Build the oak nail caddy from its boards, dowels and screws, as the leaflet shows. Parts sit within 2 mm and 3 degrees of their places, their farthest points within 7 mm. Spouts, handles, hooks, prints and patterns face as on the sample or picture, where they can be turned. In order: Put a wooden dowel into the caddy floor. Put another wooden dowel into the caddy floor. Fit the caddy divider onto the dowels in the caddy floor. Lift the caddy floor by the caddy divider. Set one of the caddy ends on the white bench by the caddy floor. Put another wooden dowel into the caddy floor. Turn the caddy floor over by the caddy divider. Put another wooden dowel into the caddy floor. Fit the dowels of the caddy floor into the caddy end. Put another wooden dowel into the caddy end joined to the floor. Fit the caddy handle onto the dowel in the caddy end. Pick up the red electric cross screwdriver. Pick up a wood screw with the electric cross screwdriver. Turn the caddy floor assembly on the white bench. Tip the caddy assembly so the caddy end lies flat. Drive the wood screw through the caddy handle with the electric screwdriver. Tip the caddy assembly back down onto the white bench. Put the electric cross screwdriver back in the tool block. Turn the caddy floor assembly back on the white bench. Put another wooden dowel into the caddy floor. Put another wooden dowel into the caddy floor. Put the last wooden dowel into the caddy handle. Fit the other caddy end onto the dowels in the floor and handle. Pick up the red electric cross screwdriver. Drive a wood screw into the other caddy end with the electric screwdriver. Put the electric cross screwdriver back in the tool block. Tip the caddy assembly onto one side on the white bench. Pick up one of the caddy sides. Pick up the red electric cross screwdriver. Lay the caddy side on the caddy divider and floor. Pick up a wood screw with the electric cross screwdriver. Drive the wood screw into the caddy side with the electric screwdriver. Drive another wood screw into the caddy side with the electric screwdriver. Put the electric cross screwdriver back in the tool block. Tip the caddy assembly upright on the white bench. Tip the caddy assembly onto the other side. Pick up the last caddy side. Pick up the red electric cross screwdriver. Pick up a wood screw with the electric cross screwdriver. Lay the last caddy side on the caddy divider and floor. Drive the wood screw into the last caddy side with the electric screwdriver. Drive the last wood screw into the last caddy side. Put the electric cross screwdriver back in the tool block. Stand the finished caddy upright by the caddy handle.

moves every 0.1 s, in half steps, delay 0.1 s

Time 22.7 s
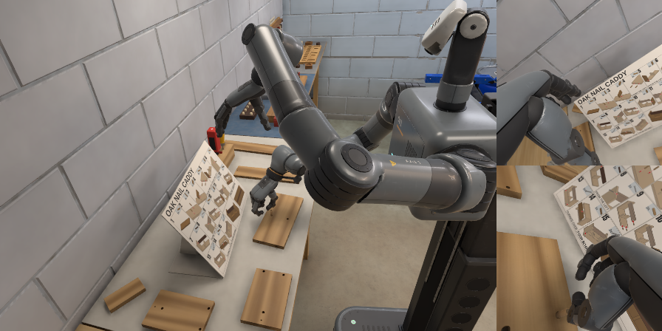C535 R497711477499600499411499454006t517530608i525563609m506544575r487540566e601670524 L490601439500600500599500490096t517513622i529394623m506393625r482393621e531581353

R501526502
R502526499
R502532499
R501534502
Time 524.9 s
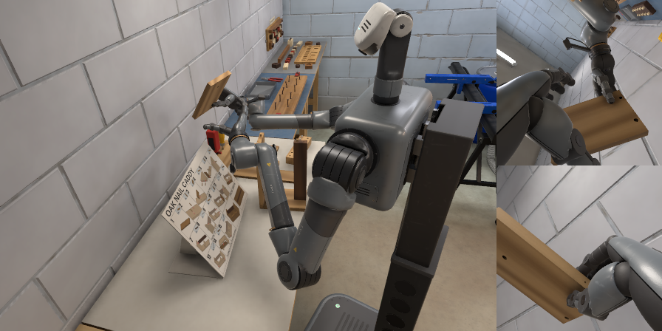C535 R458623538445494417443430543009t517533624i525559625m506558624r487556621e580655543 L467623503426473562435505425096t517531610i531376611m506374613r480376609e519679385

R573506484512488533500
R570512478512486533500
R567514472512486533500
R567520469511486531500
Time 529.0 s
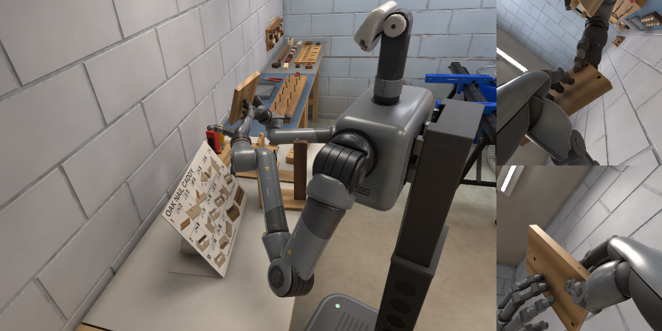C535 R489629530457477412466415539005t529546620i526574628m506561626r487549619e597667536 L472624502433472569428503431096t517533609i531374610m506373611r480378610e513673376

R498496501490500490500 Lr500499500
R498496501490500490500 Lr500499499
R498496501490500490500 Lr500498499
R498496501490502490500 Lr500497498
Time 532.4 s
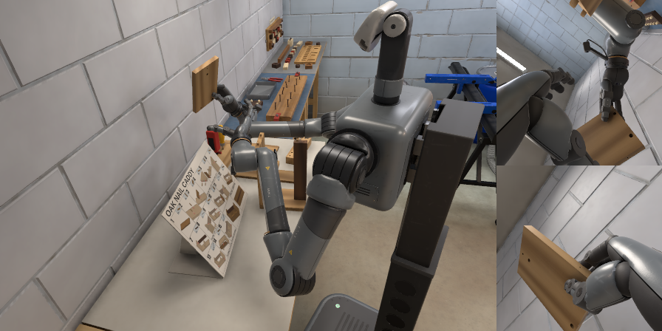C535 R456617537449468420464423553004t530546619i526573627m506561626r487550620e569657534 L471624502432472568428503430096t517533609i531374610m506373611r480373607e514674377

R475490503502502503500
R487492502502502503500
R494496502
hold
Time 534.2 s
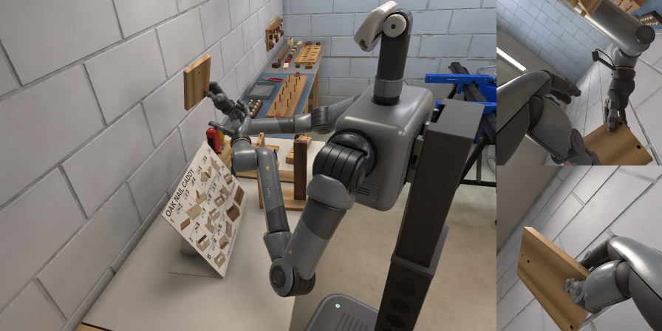C535 R450614538449468420468420551003t531546619i526572627m506560626r487549620e560651532 L471624502432472568428503430096t517512622i529395624m506394625r482394621e514674377

L496500501501500492500t500487501i499515501m500512500r501512500
L491502501500500483500t500486501i499511500m500512500r501512500
L484504502500500476500t500489500i499509499m500512500r501512500
L480504502501500470500t500489500i499511500m500512500r501512500
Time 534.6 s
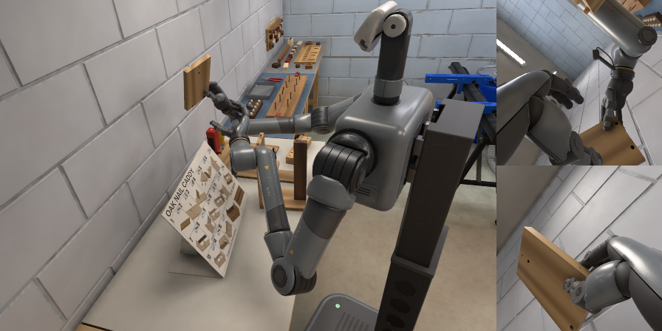C535 R450614538449468420468420551003t531546619i526572627m506560626r487549620e560651532 L469625503430479568429510430073t517498624i527410625m506406625r483407621e515675378

L478504504501500464500t500488500i499511500m500512500r501512500
L477506502501502464500t500496500i500505500m500510500r500505500e515514534
L477506502501502464500t500497500i500503500m500505500r500505500e512512533
L477506502503502463500t500498500m500503500r500503500
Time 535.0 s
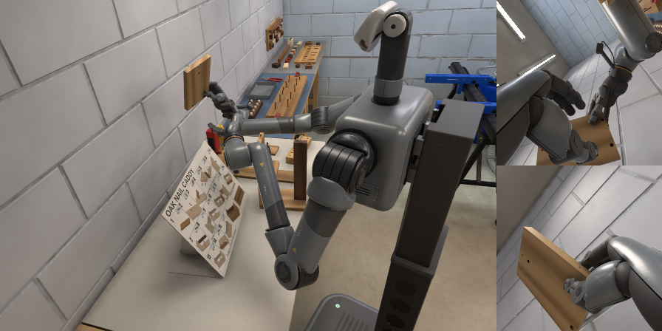C535 R450614538449468420468420551003t531546619i526572627m506560626r487549620e560651532 L463627503428499569434531431051t517488624i526421625m506420625r484419621e518679387

L477504502503500463500
L477504502504500465500t499500500i500501500
L477504502504502465500t500495499i500504499m500503499
Rt499538469m500491496 L476504500505502466500t500498500i500501500m500501500
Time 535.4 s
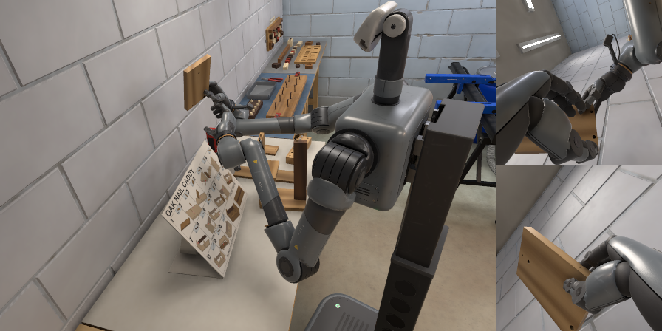C535 R450614538449468420468420551003t531546619i526572627m506560626r487549620e560651532 L458629504431517570445550433047t517486624i526423625m506422625r485421621e519680393

L476504500507502465500t500499500i500499500
L476504500507502465500m500499500
L476504500507504465500
L476504500507504465500
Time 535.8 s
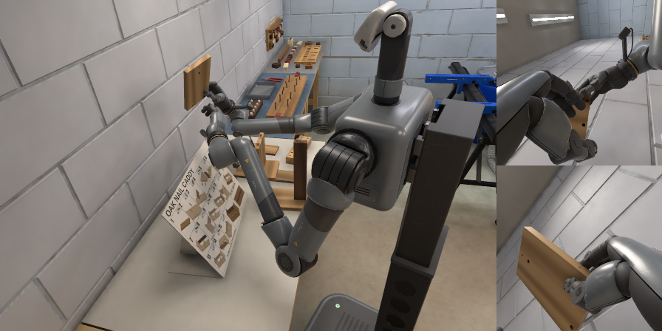C535 R450614538449468420468420551003t531546619i526572627m506560626r487549620e560651532 L453631504439531573459567438046t517484624i526422625m506422624r485421621e518680398

L476506500507504465500
L474504502507504465500e482492503
L474504502509504464500e480492502
L474502499510504466500
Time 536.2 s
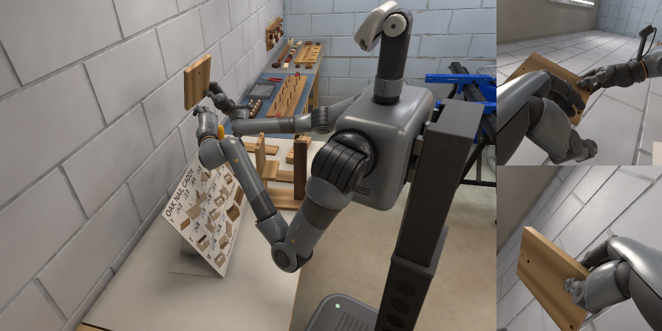C535 R450614538449468420468420551003t531546619i526572627m506560626r487549620e560650532 L447632505451541577477579443046t517484624i526422625m506422624r485421621e515679400

L476502500510506466500
L476502500508506467500
L476502500511506467500
L476500500511506467500
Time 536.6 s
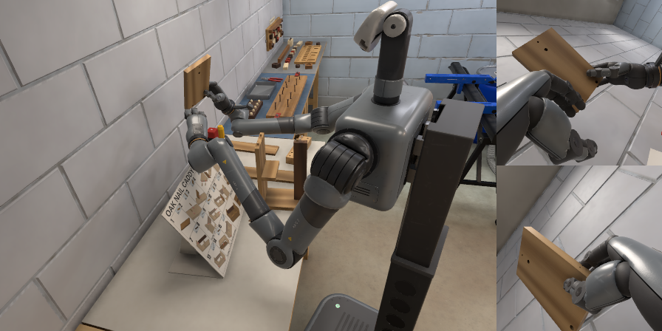C535 R450614538449468420468420551003t531546619i526572627m506560626r487549620e560651532 L442633505466546582496586450046t517484624i526422625m506422624r485421621e512678403

L473500500511506467500e482490506
L474496502511506467500e474488494
L476494500511508467500
L477492499511508467500
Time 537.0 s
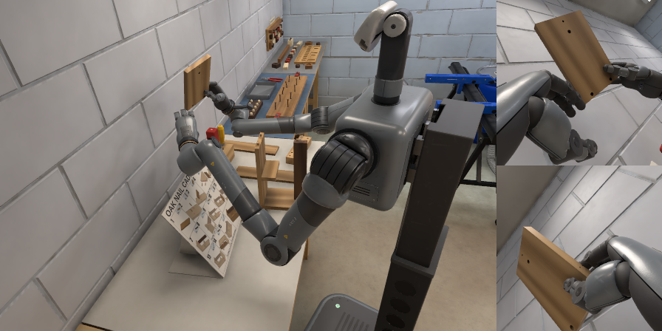C535 R450614538449468420468420551003t531546619i526572627m506560626r487549620e560651532 L437632506483546587516589457046t517484624i526422625m506422624r485421621e508675404

L478490501511508467500
L482484503511510467500
L486482501512510469500
L487482499512510469500
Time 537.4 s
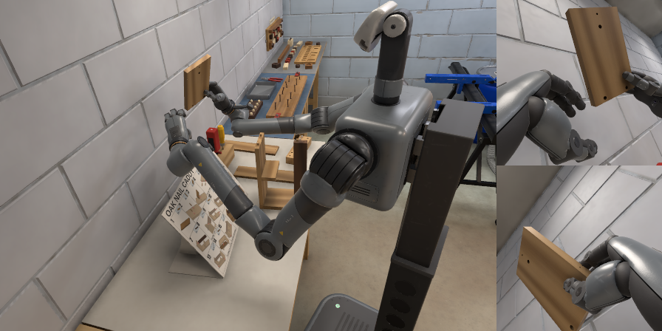C535 R450614538449468420468420551003t531546619i526572627m506560626r487549620e560651532 L433629506500540592535586463046t517484624i526422625m506422624r485421621e504673408

L489480498514510468500
L492478499514510468500
L492480499512512469500
L493478497512512469500
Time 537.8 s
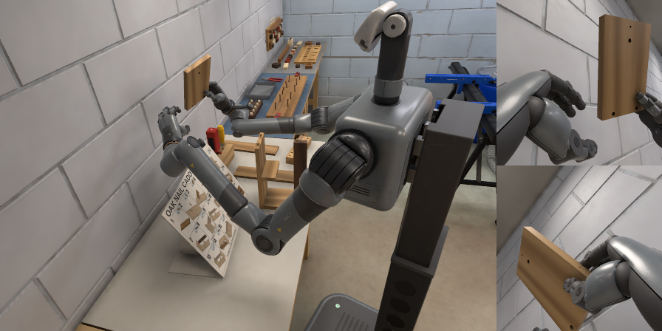C535 R450614538449468420468420551003t531546619i526572627m506560626r487549620e560651532 L432625506515530594551580467046t517484624i526422625m506422624r485421621e503672410

L493480497513512471500
L495480496513514471500
L495480496513514471500e490492503
L496480495513514471500e486492491
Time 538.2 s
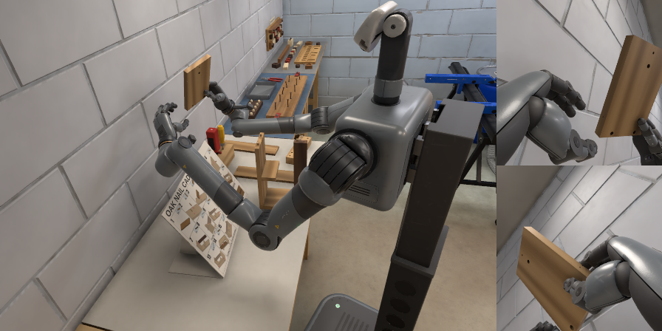C535 R450614538449468420468420551003t531546619i526572627m506560626r487549620e560651532 L431620506531513594566568468046t517484624i526422625m506422624r485421621e500670413

L496482495513514471500e489492495
Rt498538469m500491497 L496482495513516471500e495494506
L496480495516516471500e497494512
L496480495515516472500e498496514
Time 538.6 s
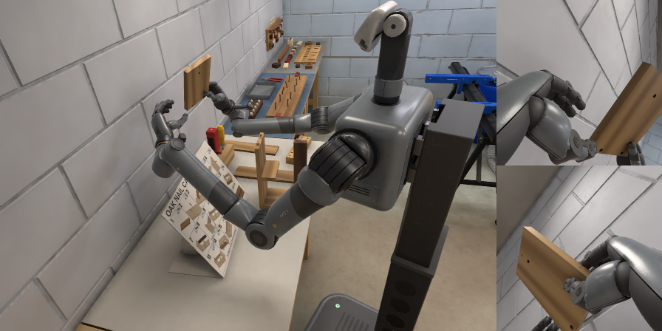C535 R450614538449468420468420551003t531546619i526572627m506561627r487550620e560650532 L430615504543495590576555467046t517484624i526422625m506422624r485421621e499668413

L498482497513516473500e498496514
L502484503512514476500e498498511
L506484508510510483500e497496502
L511488515506506491500e495496496
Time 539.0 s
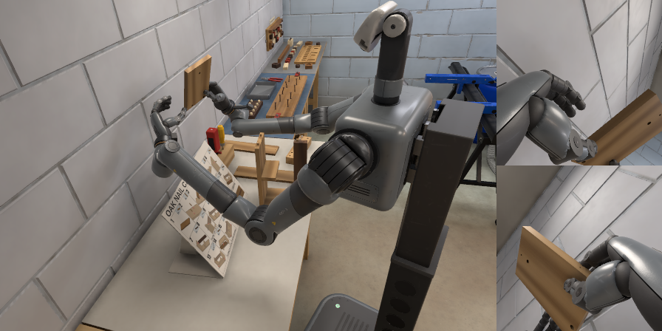C535 R450614538449468420468420551003t531546619i526572627m506561627r487550620e560651532 L430611505550479584581545463046t517484624i526422625m506422624r485421621e498668415

L514490519504504495500e494498495
L512494516e498500497
L507496510
L504498505
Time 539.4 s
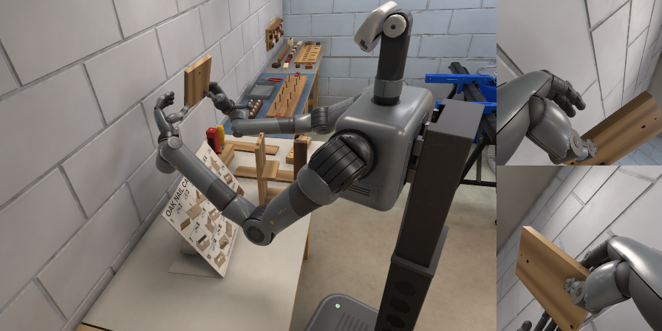C535 R450614538449468420468420551003t531546619i526572627m506561627r487550620e560651532 L432609508551476582582543462046t517484624i526422625m506422624r485421621e497667415

hold
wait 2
Ri496459484m500490496r500496498 L504498502
L506496505
L511494512500502503500
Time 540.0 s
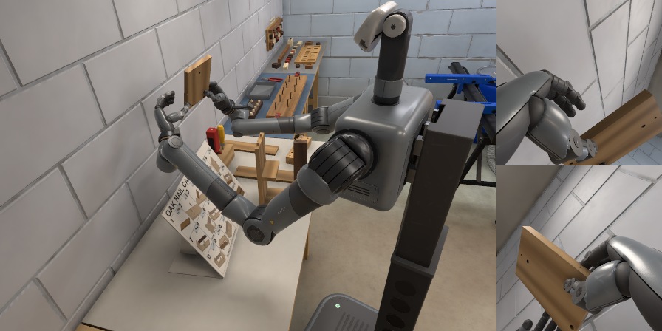C535 R450614538449468420468420551003t531546619i526572627m506561627r487550620e560651532 L433609509551476583582544462046t517484624i526422625m506422624r485421621e497667415

L516492518499504506500
L518490524499506506500
L520490528498504504500
L520492528
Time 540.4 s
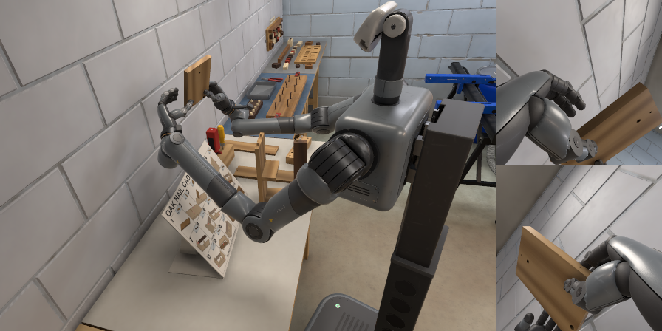C535 R450614538449468420468420551003t531546619i526572627m506561627r487550620e560651532 L436608513554479581579546459046t517484624i526422625m506422624r485421621e496666418

L519490526500502503500
L516490523
L513494518500500500500e494496499
L509496513e495498494
